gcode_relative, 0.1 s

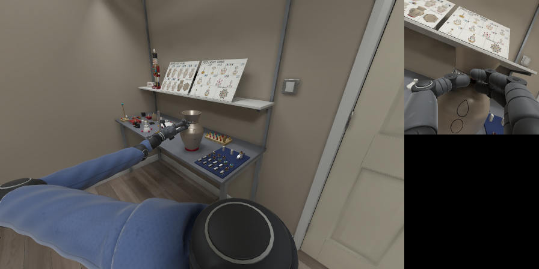R 490 -986 966, -40 -89 23, -83 46 31, 3, tips 0 -15 159, 15 6 159, -15 16 161. Base. Head -72 22. Camera 84 -93 1285, 28 -88 -38, -95 -31 0

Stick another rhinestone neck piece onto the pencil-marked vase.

G91 G1 X0.0 Y0.0 Z0.0 A0.0 B0.0 C0.0 S1.6
M100 (thumb) 0.0 -2.1 0.8
M100 (middle) 0.0 3.0 1.5
